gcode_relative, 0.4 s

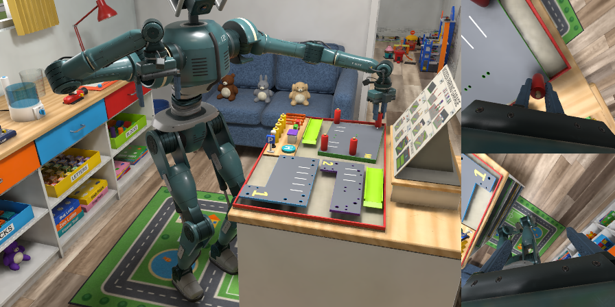R 239 -313 347, 0 -1 -100, -19 -98 1, 110. L 488 607 80, 1 0 -100, 36 93 0, 26. Base. Camera 1329 -993 800, -67 59 -46, 68 74 -3

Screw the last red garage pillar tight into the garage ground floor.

T2 G91 G1 X0.1 Y0.2 Z-7.0 A-0.1 B0.4 C0.0 S18.5
